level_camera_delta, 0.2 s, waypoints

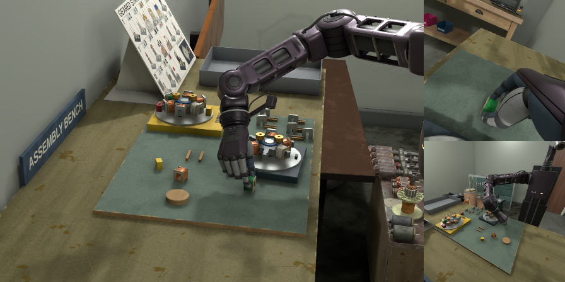R 99 701 1295, 32 94 -11, -30 -1 -95, 12, tips 13 21 105, 13 56 106, 6 36 62, -9 34 55, -18 32 50. Base. Camera 734, 1 43 90, 100 -3 0

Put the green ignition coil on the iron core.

R500500500500500500488t500505499i500493498m500500500l500500499 B500500500
